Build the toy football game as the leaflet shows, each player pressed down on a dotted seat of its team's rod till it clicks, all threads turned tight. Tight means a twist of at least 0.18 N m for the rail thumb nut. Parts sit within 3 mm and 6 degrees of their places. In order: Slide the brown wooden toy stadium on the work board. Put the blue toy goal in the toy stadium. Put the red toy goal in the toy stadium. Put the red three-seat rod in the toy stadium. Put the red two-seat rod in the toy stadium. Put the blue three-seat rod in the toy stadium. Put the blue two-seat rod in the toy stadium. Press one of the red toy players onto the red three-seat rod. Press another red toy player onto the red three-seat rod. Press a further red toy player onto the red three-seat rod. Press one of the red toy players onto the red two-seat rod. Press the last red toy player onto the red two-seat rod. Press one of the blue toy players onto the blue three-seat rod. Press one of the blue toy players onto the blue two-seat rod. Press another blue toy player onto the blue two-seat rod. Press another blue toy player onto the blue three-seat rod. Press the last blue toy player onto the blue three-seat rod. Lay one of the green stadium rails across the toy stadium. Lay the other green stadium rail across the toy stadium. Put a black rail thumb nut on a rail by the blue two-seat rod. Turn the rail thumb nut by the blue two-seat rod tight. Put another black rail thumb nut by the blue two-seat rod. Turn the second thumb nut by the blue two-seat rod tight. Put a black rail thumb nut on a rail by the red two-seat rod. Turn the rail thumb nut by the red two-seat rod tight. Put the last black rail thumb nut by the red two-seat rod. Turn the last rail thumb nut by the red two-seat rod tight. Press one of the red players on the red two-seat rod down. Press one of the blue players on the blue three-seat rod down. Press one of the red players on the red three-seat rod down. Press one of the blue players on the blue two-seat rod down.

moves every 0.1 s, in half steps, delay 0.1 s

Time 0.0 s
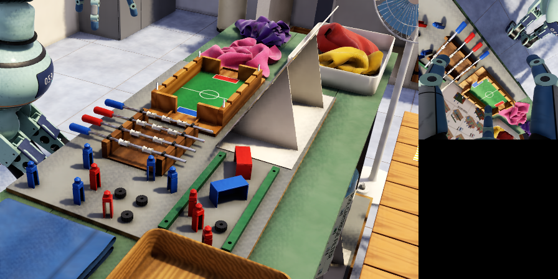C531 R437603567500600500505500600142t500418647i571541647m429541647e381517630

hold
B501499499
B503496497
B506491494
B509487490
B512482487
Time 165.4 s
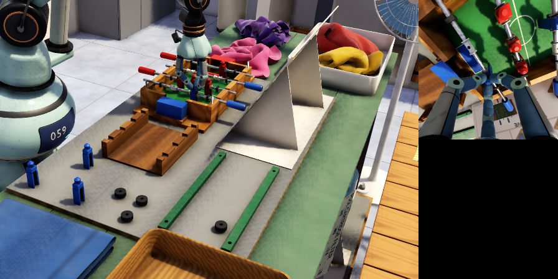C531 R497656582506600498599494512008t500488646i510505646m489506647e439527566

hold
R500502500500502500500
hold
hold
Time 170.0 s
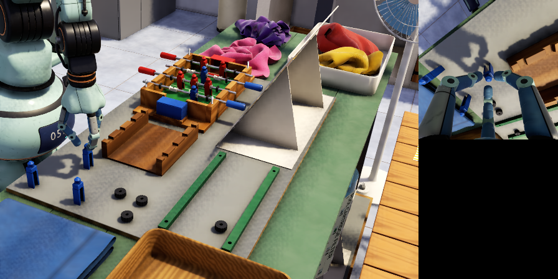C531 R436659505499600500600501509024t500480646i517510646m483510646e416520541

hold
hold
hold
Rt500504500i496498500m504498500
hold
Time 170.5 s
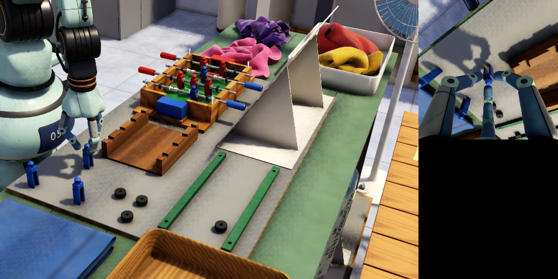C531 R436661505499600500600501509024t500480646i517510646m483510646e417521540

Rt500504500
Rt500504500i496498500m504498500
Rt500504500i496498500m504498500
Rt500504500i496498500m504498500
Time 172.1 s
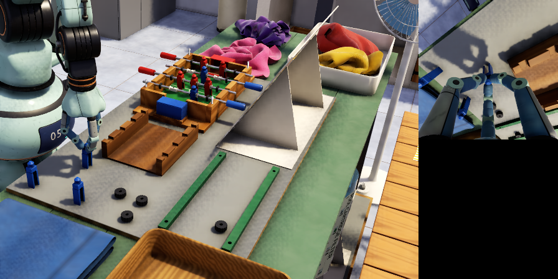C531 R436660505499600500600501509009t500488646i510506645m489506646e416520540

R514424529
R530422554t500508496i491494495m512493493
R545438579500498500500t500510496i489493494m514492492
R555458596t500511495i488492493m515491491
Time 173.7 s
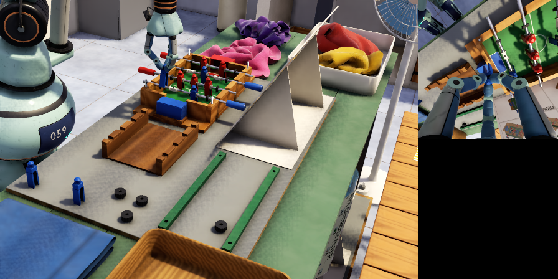C531 R477640579501600497599499512008t500488645i510506646m489506646e416517561

R520524535
R511522521t500509496i489493494m514491491
R505512508t500507497i491494495m512493493
hold
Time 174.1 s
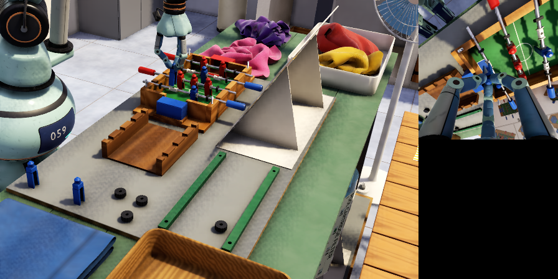C531 R482644588502600497599499513008t500488645i510506646m489506646e424520565

hold
hold
R500502502500500498500
R498506502498498496500
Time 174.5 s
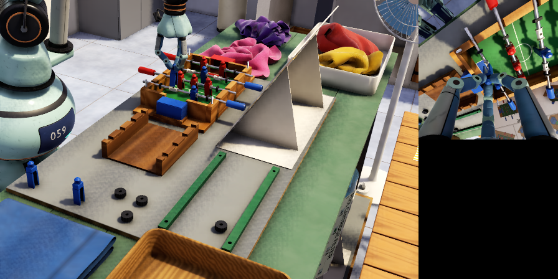C531 R482644589502600498599498513009t500488646i510506646m489506646e424520565

R498514500498498496500
R498520500
R500526500
R502530500
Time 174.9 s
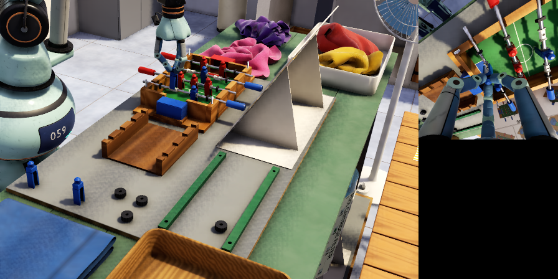C531 R482647589504600497599496514009t500488646i510506646m489506646e425520566

R502530500
R500528500
R498524500
R498520500
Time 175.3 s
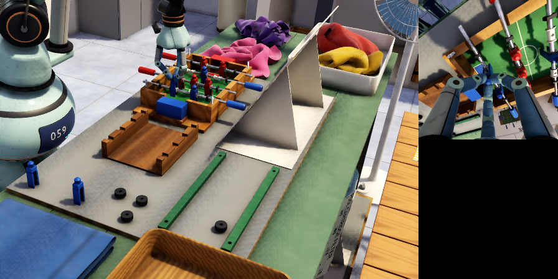C531 R482653589504600497599496514009t500488646i510506646m489506646e430522567

R500518500
R500516500
Rt499508496m513492492
Rt499509495i490493494m515492490
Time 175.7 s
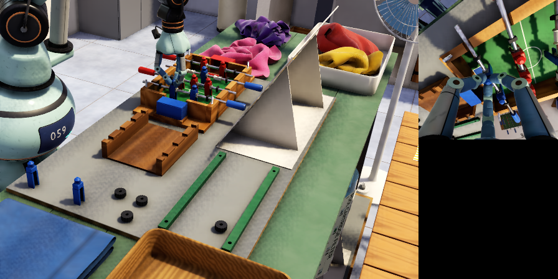C531 R482656589504600497599496514009t500488646i510506645m488506646e432524568

R500504500t499511494i488492493m516491489
R500498500m517490489
R500496500t499511495
R500494500t499509496i490493494m515492491
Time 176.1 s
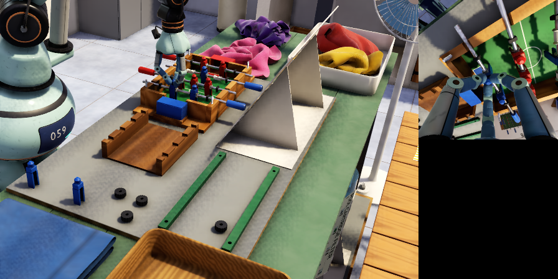C531 R482656589504600497599496514009t500488646i510506645m488506646e432524568

R500494500t499507497i492495496m513493492
Rt499507497
Rt499507497
Rt499507496
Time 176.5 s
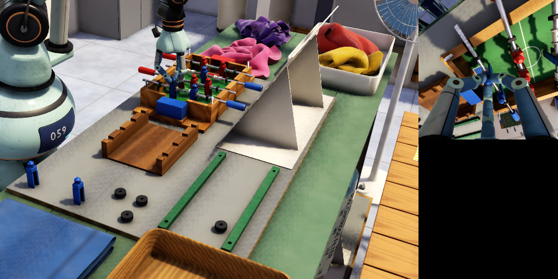C531 R482655589504600497599496514009t500488646i510506646m488506646e431523568

hold
R500504498500498500500
R502508498500494500500
hold
hold
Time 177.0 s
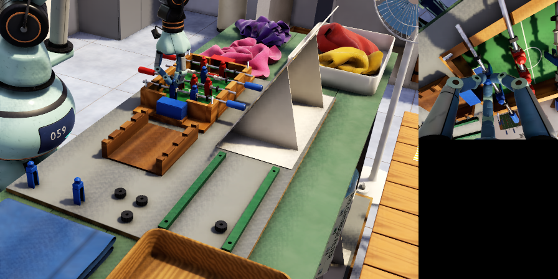C531 R482656589504600497599496517009t500487646i510506646m488505646e432524568

R500502500t499509496i490494495m514493492
Rt499506498i494496497m510495495
Rt500502499i498499499m503498498
Rt500499500i501501500m499501500
Rt500497500i503502500m497502500
Rt500496500m497502500
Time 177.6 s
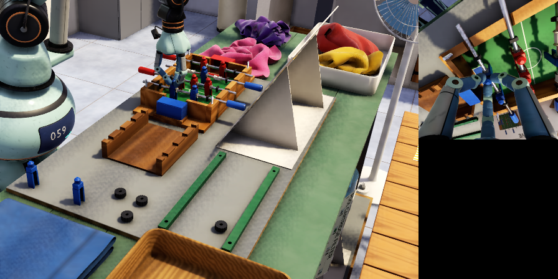C531 R482656589504600497599496517011t500486646i511507646m487506646e432524568

Ri502501500
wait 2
Ri502501500m499501500
Rt500499500
Rt500499501i502501501
hold
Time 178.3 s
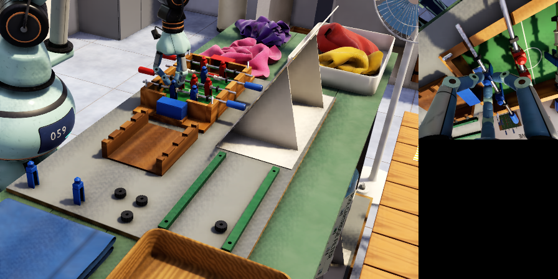C531 R482656589504600497599496517020t500482647i516509647m484508646e432524568

Rm500501500
R500496500t500498500i502501500m499502500
R500476500
R494456494500504500500
R471460462500522500500
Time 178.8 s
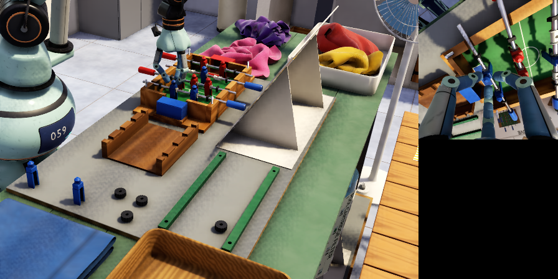C531 R482651588505600497599496516024t500480647i517510647m483510646e428522567

R449476426500542500500
R436490407500558502500
R433496399500570502500
R437498395500580502500
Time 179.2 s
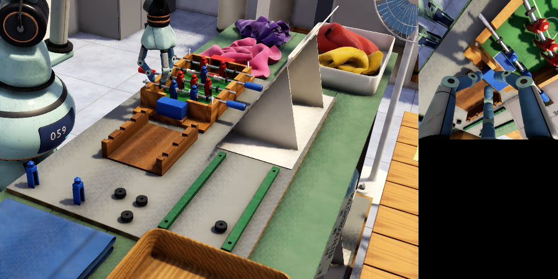C531 R471648573503600497598496482024t500480647i518510647m483510646e418518561

R446498392500588502500
R454500386500596502500
R462502387500596502500
R464500391500596502500
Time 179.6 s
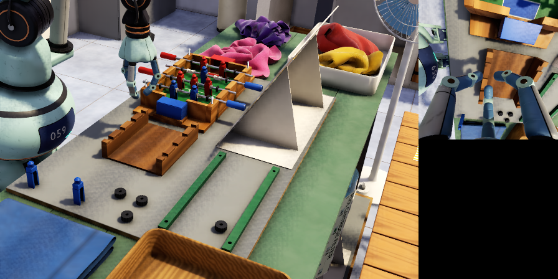C531 R460648549500600497566498425024t500480647i518510647m483510646e408515557

R457500393498600502500
R449500396498600502500
R443502404498596500500
R432502407498596500500
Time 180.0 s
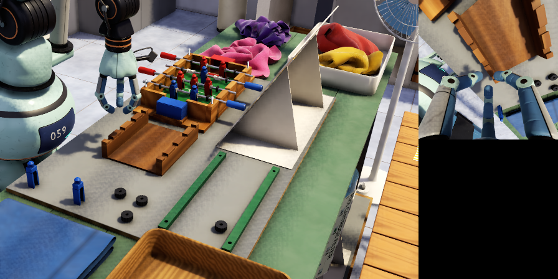C531 R450648527498600499499499400024t500480647i518510647m483510646e407515556

R422500410498598500500
R414500418498598502500
R407502421498596502500
R403504421498590502500
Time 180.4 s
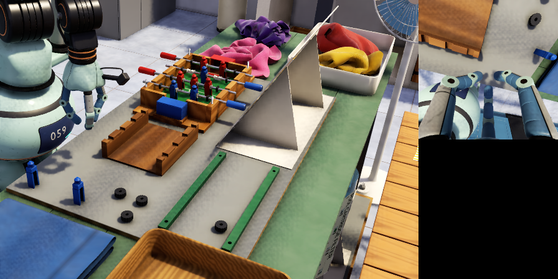C531 R431648506499600501427500432024t500480647i518510647m483510646e407515552

R405506419498582502500
R416514416498570502500
R432522419498558502500
R452530438498540502500
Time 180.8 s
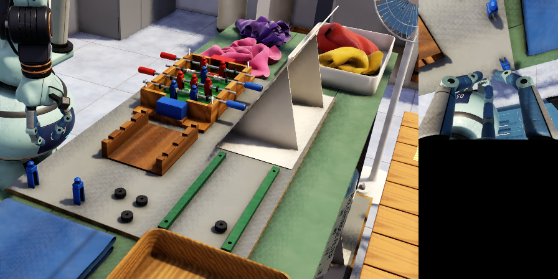C531 R415650491500600501403500474024t500480647i518510647m483510646e407517545

R472534464498524502500
R487524485
R496510496
hold
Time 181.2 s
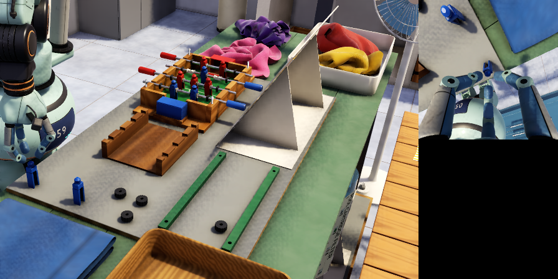C531 R409655484499600501401500490024t500480647i518510647m483510646e408520534

R500500500500500500500
hold
R500502500
R502512498500502500500
R504524498
R504528498500502500500
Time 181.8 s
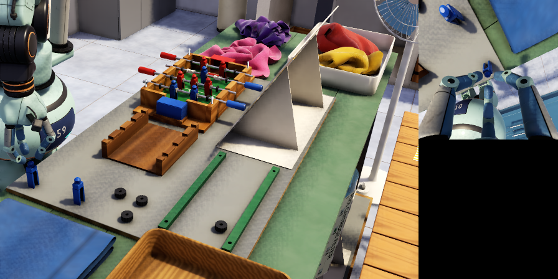C531 R409656484499600501400499490024t500480647i518510647m483510646e408521532

R502524500
R500514500
hold
hold
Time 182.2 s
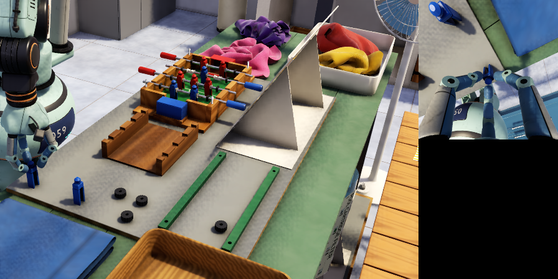C531 R410661484499600501400499491024t500480647i518510647m483510646e410523528

hold
Rt500505500i496498500m503497500
hold
Rt500505500i496498500m504498500
Rt500505500i495497500m504498500
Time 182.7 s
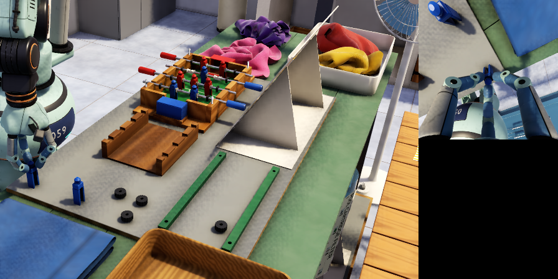C531 R410661484499600501400499491017t500484647i515509647m485508646e410523528

Rt500505500m504498500
Rt500505500i495497500m504498500
Rt500502499i498499499m502499499
Rt500506496i492495495m508495495
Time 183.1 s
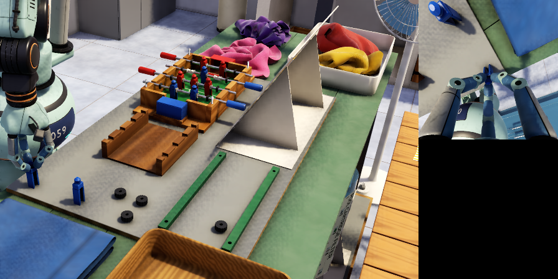C531 R410661484499600501400499491011t500488648i512507648m487507647e410523528

Rt500511493i487492491m514492491
Rt500513493i484490490m516490490
Ri485491490
Rm517491490
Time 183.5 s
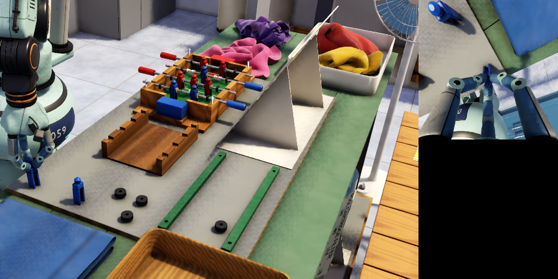C531 R410661484499600501400499491008t500489646i510506646m488506646e410523528

hold
Ri486491491
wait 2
R500478500
R502452502500496500500
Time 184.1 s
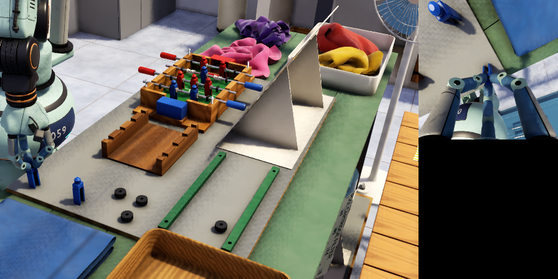C531 R410661484499600501400499491008t500489646i510506646m488507646e410523528

R505424508500484500500
R513408521500470500500
R529408546500458500500
R549426570502452502500
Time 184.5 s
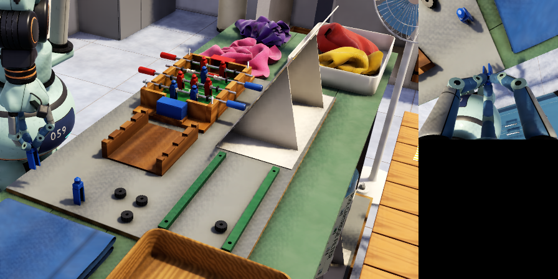C531 R411646486500600500402500479008t500489646i510506646m488507646e406517543

R575456577502444502500
R595484573502440502500
R607496568502436500500
R607500570502432500500
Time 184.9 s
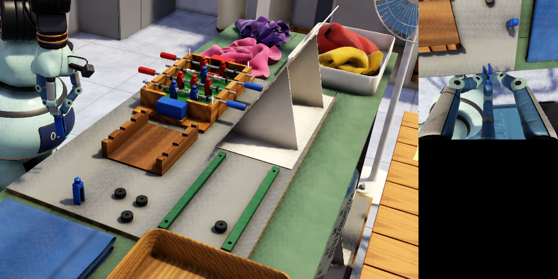C531 R426636501497600499418497443008t500489646i510506646m488507646e402514561

R576502590502426500500i486492492m518491489
R540502609502424498500
R540500617502422498500
R556500612502422498500
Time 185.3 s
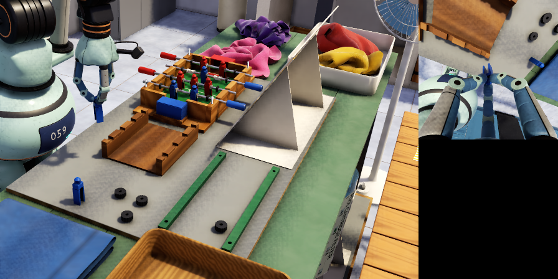C531 R443635523497600497465496406008t500489646i510506646m488507646e394513564

R564502613502420500500
R556502618502420500500
R543502625502418498500
R535500625502420498500
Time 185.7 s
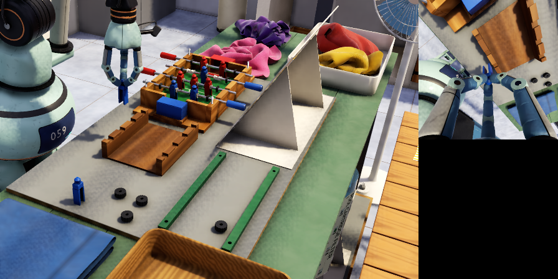C531 R454635544498600495517495402008t500489646i510506646m488507646e393513560

R541500623502422498500
R552502622502422500500
R560502619502424500500
R566502615502428498500
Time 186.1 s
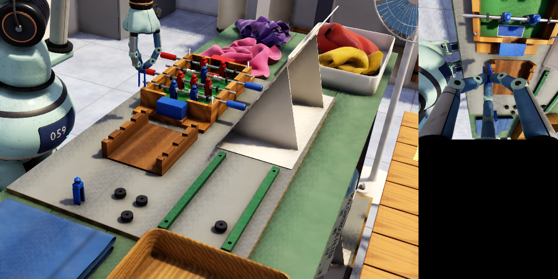C531 R463635570501600494568494427008t500489646i510506646m488507646e400514557

R566502613502430498500
R566502613502434500500
R568502613502440500500t499511494m518491488
R568504611502444498500
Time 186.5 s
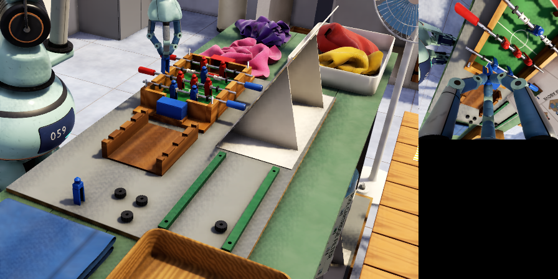C531 R479635598504600495597495476008t500489646i510506646m488507646e420518567

R564512609502450498500
R559522598504458498500
R539538567502472498500
R520546533502484498500
